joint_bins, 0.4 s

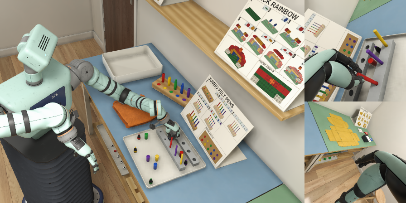R joints 139 71 -104 115 -110 81 -131, 478 -144 1187, 0 0 -100, 100 0 0, 81, tips 13 -10 103, 18 89 104, 3 90 105. L joints 27 38 -3 104 53 -110 76, 533 369 887, 0 0 -100, -90 -44 0, 1, tips 13 -32 104, 18 -50 105, 3 -43 103. Torso joints 246. Base. Camera 1005 -553 2064, -41 62 -67, 81 58 5

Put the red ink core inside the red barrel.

128 128 128 128 128 128 128 255 128 128 128 128 128 128 128 128 128 133 128 132 132 137 115 132 0 127 128 128 128 128 128 128 128 128 128 128 128 128
